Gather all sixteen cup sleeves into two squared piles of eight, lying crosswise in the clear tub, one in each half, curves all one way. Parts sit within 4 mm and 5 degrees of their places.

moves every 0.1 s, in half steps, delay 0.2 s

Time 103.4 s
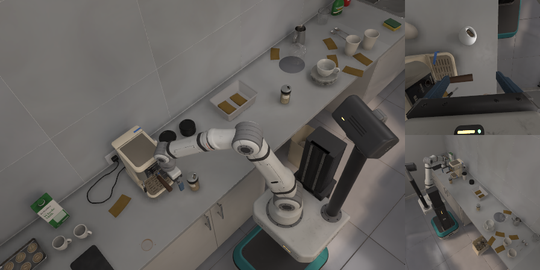C553 R426833432500600501570500429110e509735416

R392540441500468502500
R390552461498474502500
R387564483498480502500
R389574499500486502500
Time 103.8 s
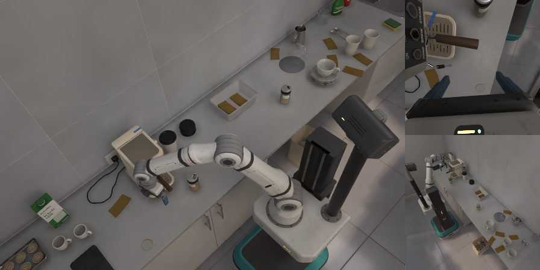C553 R405841418500600501585500447110e490747412

R392578513500490502500
R397578522500494502500
R402578527500496502500
R419568525
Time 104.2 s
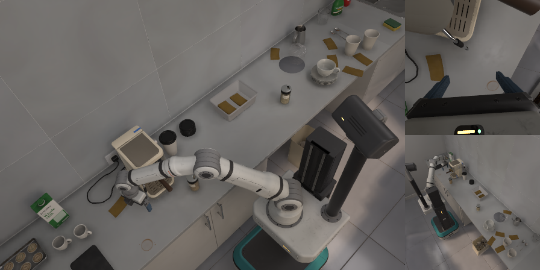C553 R382856419500600500589500455110e471769413

R439552521500498502500
R460532515
R477520509
R487510505
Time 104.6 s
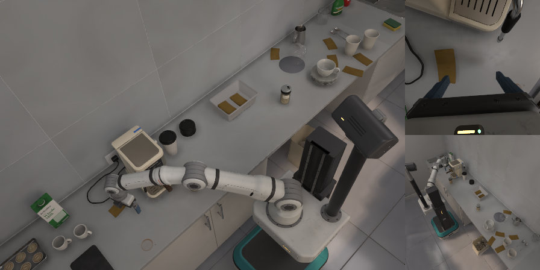C553 R369867423500600500590500456110e460790415

R496504504500500500500
hold
hold
hold
